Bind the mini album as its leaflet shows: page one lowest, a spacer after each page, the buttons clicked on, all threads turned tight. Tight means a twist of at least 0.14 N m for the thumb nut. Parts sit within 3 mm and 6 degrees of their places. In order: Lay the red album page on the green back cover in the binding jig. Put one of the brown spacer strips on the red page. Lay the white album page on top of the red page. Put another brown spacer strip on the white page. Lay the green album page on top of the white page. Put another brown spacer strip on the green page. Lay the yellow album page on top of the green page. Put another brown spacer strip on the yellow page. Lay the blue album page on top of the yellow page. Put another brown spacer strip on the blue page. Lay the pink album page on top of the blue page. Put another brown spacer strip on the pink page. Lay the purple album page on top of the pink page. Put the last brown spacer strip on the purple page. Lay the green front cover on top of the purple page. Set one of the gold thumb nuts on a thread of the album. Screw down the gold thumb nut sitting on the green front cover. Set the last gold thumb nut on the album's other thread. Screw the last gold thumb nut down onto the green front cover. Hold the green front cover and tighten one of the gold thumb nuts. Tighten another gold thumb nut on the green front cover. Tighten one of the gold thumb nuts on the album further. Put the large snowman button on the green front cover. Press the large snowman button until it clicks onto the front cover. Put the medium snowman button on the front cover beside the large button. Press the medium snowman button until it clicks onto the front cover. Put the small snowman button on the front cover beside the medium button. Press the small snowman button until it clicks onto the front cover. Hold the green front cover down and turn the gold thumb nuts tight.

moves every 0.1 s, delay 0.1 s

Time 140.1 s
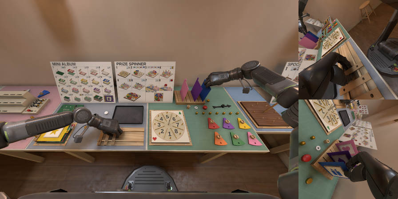C548 R600614383497586550400497500000t515541624i523554625m506554625r490540563l479539557e614559288 L446646309500600500400500502014t515467624i524439625m506439625r490460563l479461557e368569266 E500547

Rl500500498 Li499508497
Rr500500497l500500498 Lm499507497r500500497l500500498
Lt502488496l500500498
Rm500493497r500501497l500501498 Li499506498m499506497r500499497
R499497499 L500497499l500499498
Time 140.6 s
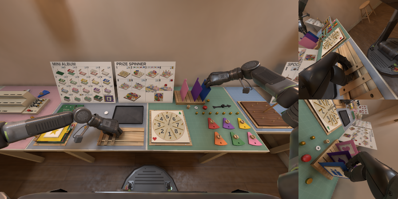C548 R600614383497586550400497500000t515541624i523553626m506553625r490540559l479540554e614559288 L446646309500600500400500502013t515468624i524440625m506439625r491460559l479461553e368569266 E500547

R499489499 L500488499t502486496l500499499
R500481498r499501499l500501498 L500478500t501486496i499507498r499499498
R500478496 L501475501500499500500l500499499
R500480491 L503475504500497500500r499499499e499490501
R500486475r500501499 L508473513500494500500e502490508
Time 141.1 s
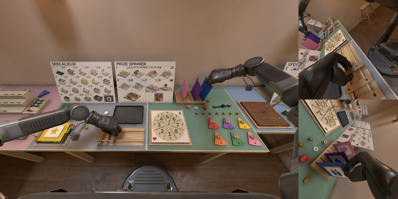C548 R599607382497586550400497500000t515541624i523553626m506553625r490542557l478541551e617556285 L447638310500600500400500500013t515468624i524440625m506439625r490458556l479459551e367565265 E500547

R500492457 L514472522500491500500
R500495448499501500500 L519473528500489500500
R498496448498502501500 L522474532500487500500
R492497453492507501500 L523475535500486500500
R486498461486514500500e511491471 L522475535500486500500
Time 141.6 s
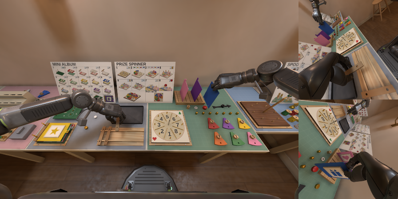C548 R599604362498587549400497502000t515541624i523553626m507553625r490542556l478541551e629554265 L454625322500600500401500483013t515468624i524440625m506439625r490458556l478459551e370563274 E500547

R480498476479521500500 L521476535500485500500
R477498488475525501500 L521476536501485500500t501487496m500505498r500499499l500499500
R475499497473527501500 L522475536501486500500e520488526
R476500500472528500500 L520477533501487500500
R476500501472529500500 L513485520501492500500
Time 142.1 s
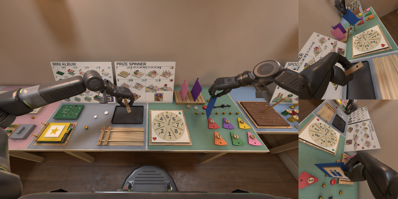C548 R590604348510599511408504540000t515541624i523553626m507553625r490542556l478541551e630549263 L467612342500600500410500457013t515468624i524440625m506439625r490457556l478458551e381559289 E500547

R477500501473529500500
R476500500473529500500
R476500499473528499500e480491531 L498499498
R478502499473528499500e479492529 Le500499500
R479503500473528500500e480496526
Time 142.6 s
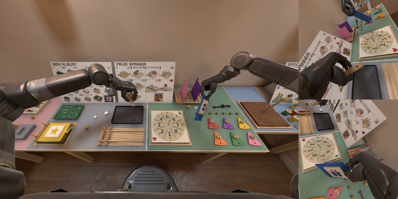C548 R577605347501590456440535572000t515541624i523553626m507553625r490542556l478541551e620545280 L470609347500600500413500451013t515468624i524440625m506439625r490457556l478458551e384557293 E500547

R480504499473528500500e480501524
R479502498474528500500e482501520
R479503497473529500500
R480503496473529500500
R481504496473528500500
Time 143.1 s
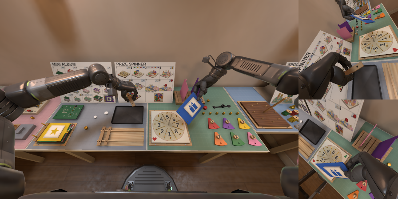C548 R563606345463554424482575563000t515541624i523553626m507553625r490542556l478541551e609546293 L470608347500600500413500451013t515468624i524440625m506439625r490457556l478458551e384557292 E500547

R480503495473528500500
R479504495473528500500
R479503494473528500500
R480503493473528500500
R482503493475526500500e508518492
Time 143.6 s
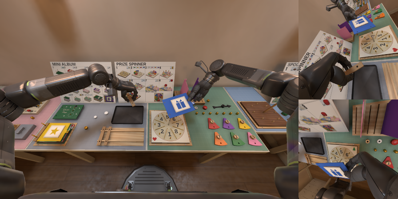C548 R551607343425517436505598520000t515541624i523553626m507553625r490542556l478541551e607551295 L470608347500600500413500451013t515468624i524440625m506439625r490457556l478458551e384557292 E500547

R489501495484516500500 Lt502487497i498507498m500505499
R496500498494506500500
hold
Lt502489497i499506498m499504498
Lt502494498i499504499m500502499
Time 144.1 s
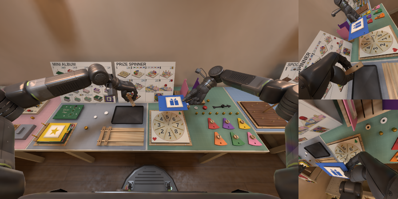C548 R546607342413506450507600500000t515541624i523553626m507553625r490542556l478541551e609555293 L470608347500600500413500451014t515468624i523439625m507439626r490457556l478458551e384557292 E500547

Lt501496498i500503499m500501499r500500501l501501501 B499503500
Lt501497499r500501502l501501502 B498509500
Lt501495499r500501503 B497517500
Lt501491498i499505498m500503499 B496523500
L496499499500499499500t501486496i498507498m499505498r500499500 B495530500
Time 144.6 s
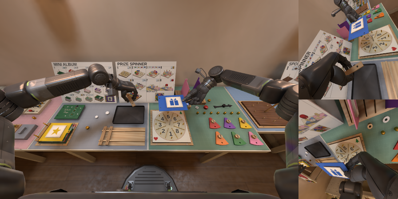C548 R546607342413506450506600500000t515541624i523553626m507553625r490542556l478541551e607555293 L470608347499600500413500451015t516469624i524439625m507439625r490458558l479459552e383557292 E500547

Lr500499498l500500499 B494536499
Li499507498m499506498 B493541499
Ll500499499 B492546499
Lt501488497m500505499 B491551500
Lt501489497r500499499 B490555499
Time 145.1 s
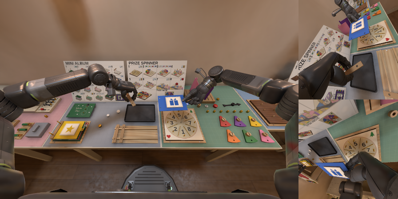C548 R546607342413506450507600500000t515541624i523553626m507553625r490542556l478541551e605555293 L470608347500600500413500450013t515468624i523439625m506439625r490457557l478458551e380557291 E500547

Lt501490497i499506498m500504499 B489559499
Lt501491497i499505498m500503498 B489562499
Lt501493498i499504499m500502499 B489566500
Lt501494498r500501500 B488567499
Lt501492498i499505499m500503499 B488569499
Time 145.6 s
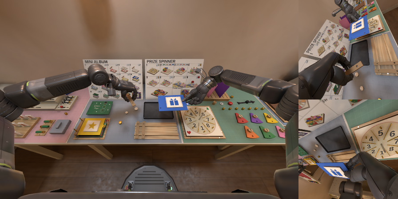C548 R546607342413506450507600500000t515541624i523553626m507553625r490542556l478541551e605555293 L470608347500600500413500450014t515468624i523439625m506439625r490457556l478458551e380557292 E500547

Lt501491497i499506498m500504498 B488570499
Lt501490497 B488570499
L498499499m500504499r500499499 B488567499
Lt501488497i500506498m500504499 B488567500
Lt501487496i499507498m500505498 B488564500
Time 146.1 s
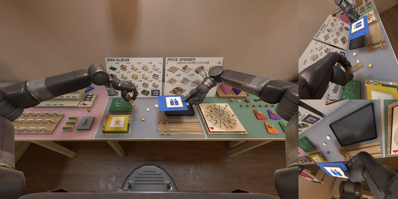C548 R547607342413506450507600500000t515541624i523553626m507553625r490542556l478541551e609555293 L471608347500600500413500450014t515468624i523440625m506439625r490457556l478458551e384557292 E500547

Li499507498 B489562499
Lt501488497 B489560499
Lt501489497i499506498m499504499 B490555499
Lt501490497 B491551499
Li499505498 B492546499
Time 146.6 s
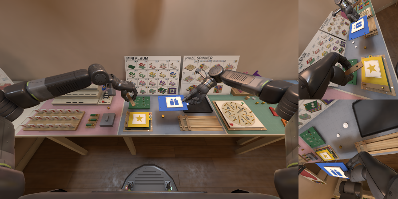C548 R547607342413506450507600500000t515541624i523553626m507553625r490542556l478541551e610555294 L471608347501600500413501450014t515468624i523440625m507439625r490457556l478458551e385557292 E500547

Lt501491498i500505499 B493540500
Lt501492498i500504499m500503499 B494535500
B495529500
Lt500493498 B496523500
Lt500494499m500502499r500501501 B497516500
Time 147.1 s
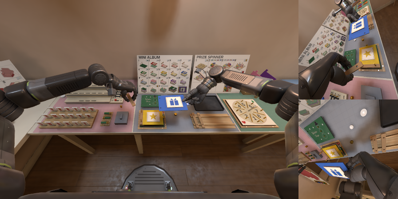C548 R547607342413506450507600500000t515541624i523553626m507553625r490542556l478541551e609555293 L471608347501600500413501450014t515468624i524440625m506439626r490457556l478458551e384557292 E500547

Lt500495499i499503499r500501502l501501501 B498509499
Lt501495499r500501503l501501502
Lt501496499i500502500m500501500
Lr500501502l500501502
Rt501515495r500501500 Lr500501502l500501502
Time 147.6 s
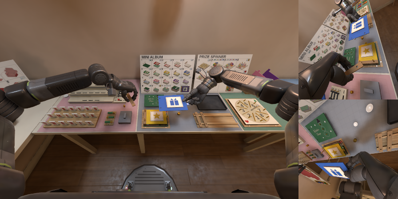C548 R547607342413506450507600500000t515541624i523553626m507553625r490542556l478541551e609555294 L471608347500600500413500450015t515469625i524439626m506439626r490458559l479459553e385557292 E500547

Lt500497499i499502499r500501502l500501502
Lt500498499r500501502l500500502
Lr500500502
Lm500502499r500500502l501500502
Lt501493498i500503499m500503498r500500501l501500500
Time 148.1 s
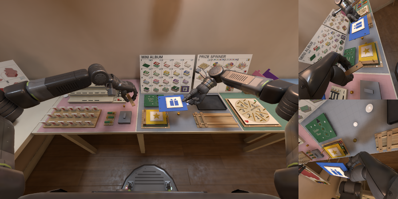C548 R546607342413506450507600500000t515541625i523553626m507553625r490543556l478541551e609555293 L470608347500600500413500450016t515469624i523440625m506438626r490459562l478460556e384557292 E500547

Lt501489498i500505499m500505498r499499498l500500498
R495502499 L499501502500502500500t501487497i499505498m500505498r500500497l500500498
R481512499500500499500 L499507511500509500500t501487496i499506498l500500498
R469522499 L499513519500514500500t501489497r500499497l501499498
R464526499499500499500 L499516522500516500500t501492498i500504499m499504499r500499497l501499498
